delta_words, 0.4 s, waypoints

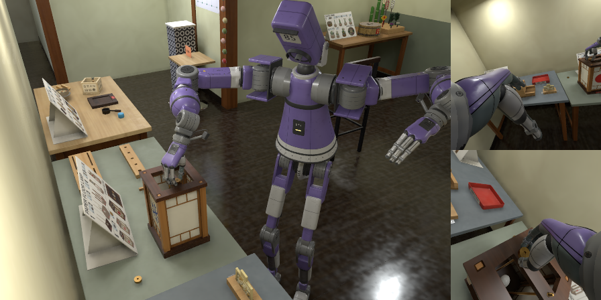R -191 783 1116, 0 100 1, -56 1 -83, 20, tips 15 29 124, 23 64 125, 6 64 125, -10 42 56. L 526 605 992, -42 91 4, 64 26 72, 96, tips 15 12 123, 21 -106 124, 4 -106 125, -13 -107 122. Base. Camera 1095, -1 51 86, 100 2 0

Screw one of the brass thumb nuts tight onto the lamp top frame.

R left 2 down 1 near 1 cw 52 tipleft 1 close 15t501513496i499495499m500493497r500499501 L right 0 B500500500
